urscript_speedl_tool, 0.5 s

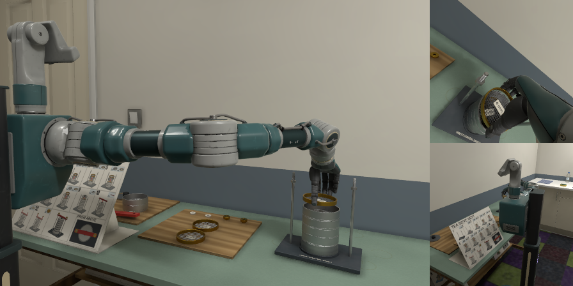R 313 240 873, 1 100 2, 47 -2 88, 91, tips 15 -11 124, 21 95 126, 4 96 125, -13 92 121, -27 92 108. Base. Camera 416, 0 10 100, 100 -2 0

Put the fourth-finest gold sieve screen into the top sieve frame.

speedl(in_tool([-0.007, -0.004, 0.033, 0.01, -0.03, 0.00]), a=5)
rq_move(54)
set_thumb([0.002, -0.002, 0.000])
set_index([0.000, 0.000, 0.000])
set_middle([0.002, 0.001, 0.000])
set_ring([0.000, 0.000, 0.000])
set_little([0.000, 0.000, 0.000])
set_base([0.000, 0.000, 0.000])
